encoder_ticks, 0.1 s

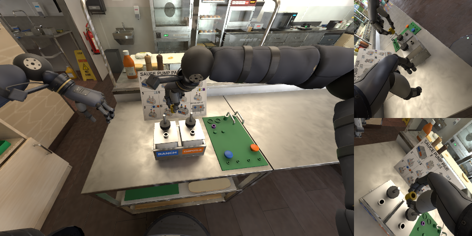R joints 112 23 -94 109 79 -69 62, 487 38 265, 0 -1 -100, 87 50 -1, 16, tips 16 33 124, 23 63 125, 7 64 125, -10 43 56, -22 42 51. L joints 98 76 -85 102 126 -82 -57, 441 322 232, -1 0 -100, -10 100 0, 44, tips 15 -17 124, 23 -76 126, 6 -77 125, -10 -40 66, -21 -39 59. Torso joints 648. Base. Camera 132 5 562, 71 4 -71, 5 -100 0
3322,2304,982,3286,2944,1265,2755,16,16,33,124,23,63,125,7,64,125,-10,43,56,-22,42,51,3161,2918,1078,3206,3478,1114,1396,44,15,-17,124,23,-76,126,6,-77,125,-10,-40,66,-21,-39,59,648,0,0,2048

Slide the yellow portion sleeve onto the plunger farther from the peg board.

3319,2237,978,3233,2936,1269,2773,1,16,45,120,23,59,123,6,58,122,-10,43,56,-22,42,51,3161,2917,1078,3207,3478,1114,1397,44,15,-17,124,23,-76,126,6,-77,125,-10,-40,65,-21,-39,59,648,0,0,2048
